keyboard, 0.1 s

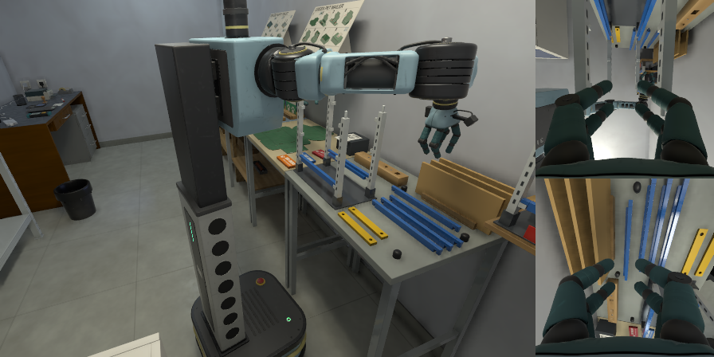R 500 337 788, 14 99 6, -90 16 -40, 27, tips 19 -21 131, 19 21 131, -19 22 131, -19 -22 131. L 175 262 1181, 34 38 -86, 93 1 37, 32, tips 19 24 131, 19 -24 131, -19 -24 131, -19 23 131. Base. Camera 1350, -2 47 88, 100 3 0

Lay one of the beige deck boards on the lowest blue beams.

R> d19 f12 w1 i1 e1 l1 L> f1 w1
